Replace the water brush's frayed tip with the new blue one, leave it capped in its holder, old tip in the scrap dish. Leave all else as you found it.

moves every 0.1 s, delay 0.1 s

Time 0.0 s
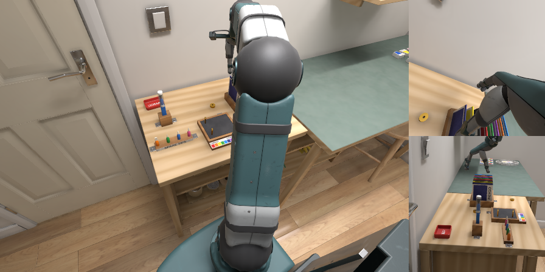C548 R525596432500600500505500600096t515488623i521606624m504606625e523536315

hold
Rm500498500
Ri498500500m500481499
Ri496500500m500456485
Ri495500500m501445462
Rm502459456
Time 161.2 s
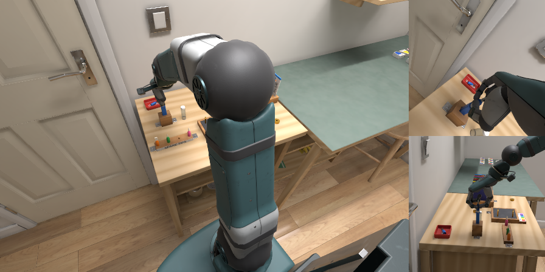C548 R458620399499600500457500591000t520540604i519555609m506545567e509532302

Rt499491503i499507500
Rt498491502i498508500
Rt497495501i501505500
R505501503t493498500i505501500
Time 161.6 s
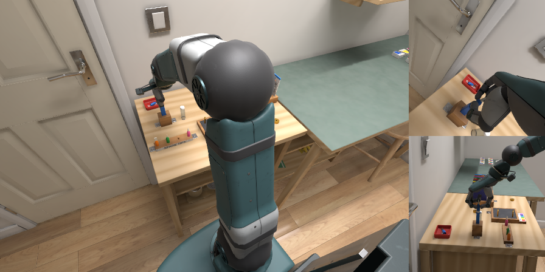C548 R458619398499600500458500591004t520533606i518560609m506545568e509532301

Rt490501501i509497500
Rt490502501i508496500
Rt495503500i504495499
R502500501t502507498i498492497
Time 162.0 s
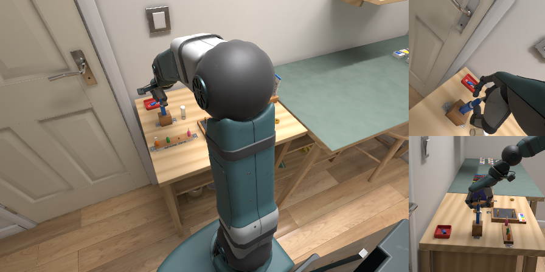C548 R459620399500600500457500590004t510533607i527559609m507545569e509532302

Rt506511497i494489496
Rt508509497i494491496
hold
Rt507507497
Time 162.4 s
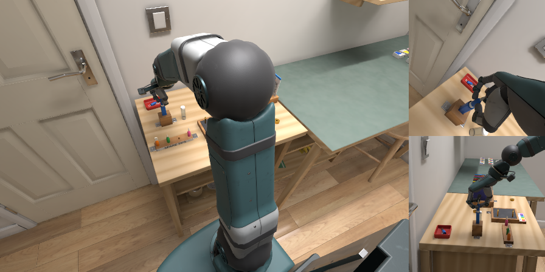C548 R459619399500600500457500590000t510537607i524554609m507545570e510532302

Rt507507496i498492495
Rt507507495
Rt506508495
Rt505508495
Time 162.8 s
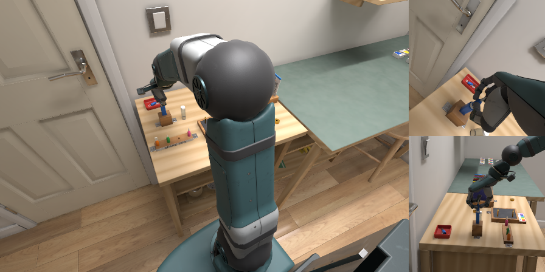C548 R458619399499600500457500590000t514537607i522555609m506545570e510532301

Rt504508495
Rt503508496i498492495
Rt500497501i496502500
Rt499494501i497504500
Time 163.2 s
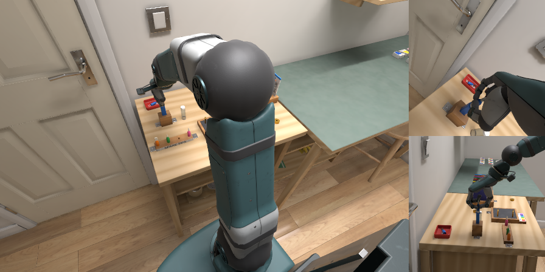C548 R458620399499600500457500591000t520539605i521555609m506545569e509532301

Rt499492501i498507500
Rt498495500i500504499
Rt495498500i504502499
Rt491500500i508499500
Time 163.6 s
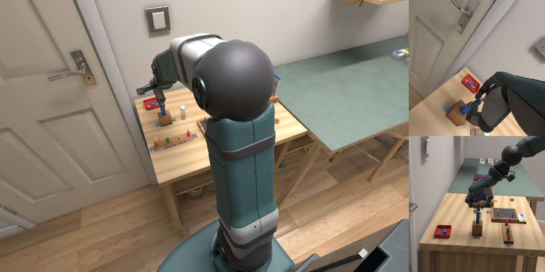C548 R458620399499600500457500590006t519532606i518561609m506545569e509532301

Rt490502500i509497500
Rt493503500i506496500
Rt499505500i500493499
Rt505509498i495490497
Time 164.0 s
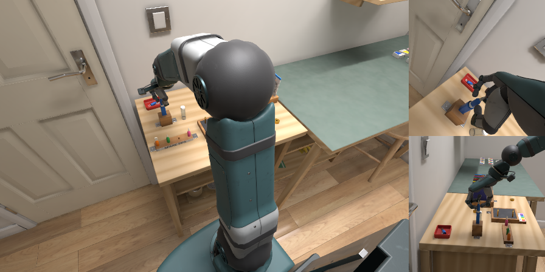C548 R459620399500600500457500590004t510533606i527559609m507545569e510532302

Rt507511496i493489495
Rt507507498i495492496
Rt507507497i497492496
Rt508507496i499492495
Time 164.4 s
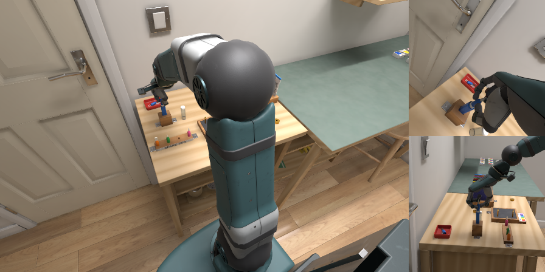C548 R459619399500600500457500590000t510537607i522555609m506545570e510532302

hold
Rt507508495
Ri497492494
Rt505508495
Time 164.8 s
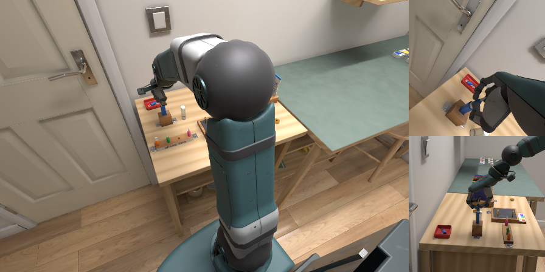C548 R459619399500600500457500590000t516536607i523555609m506545570e510532302

hold
Rt503507496i501492495
Rt498495501i499504501
Rt498493501i499508501
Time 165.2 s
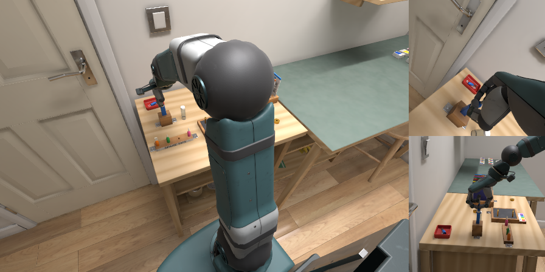C548 R458620399499600500457500590000t521538605i519554608m506546568e509532301

Rt497493501
Rt495496501i502505500
Rt491499501i506501500
Rt489501500i509498500
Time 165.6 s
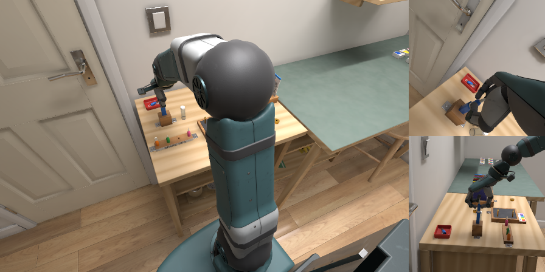C548 R459620399500600500457500590006t520532606i518561609m507545570e509532302

Rt491502500i508496500
Rt497504499i503494499
Rt503508498i497491497
Rt507511497i494489496
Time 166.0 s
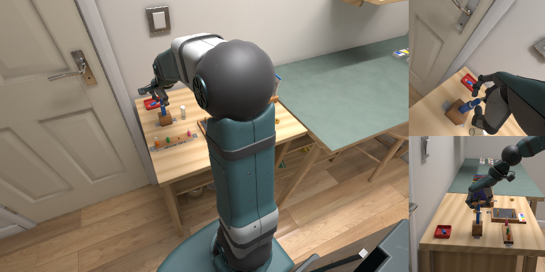C548 R459620399500600500457500590003t508533606i528557609m507545570e510532302

Rt508508498i495491496
Ri495493496
hold
Rt506507496
